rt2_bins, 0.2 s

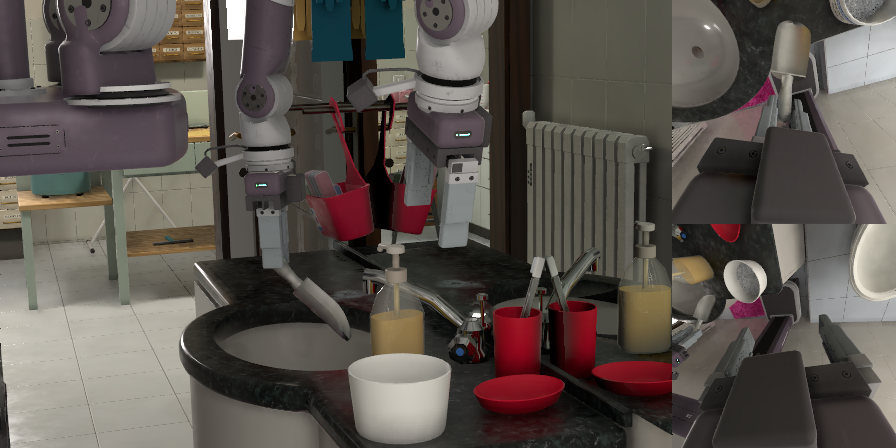R 361 -383 1183, 0 28 -96, 0 -96 -28, 94. L 278 11 1070, 3 -2 -100, -46 -89 0, 21. Camera -69 -1475 1377, 28 95 -17, 96 -29 -3

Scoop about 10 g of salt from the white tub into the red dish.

0 128 128 128 128 128 128 0 131 104 140 136 138 115 254
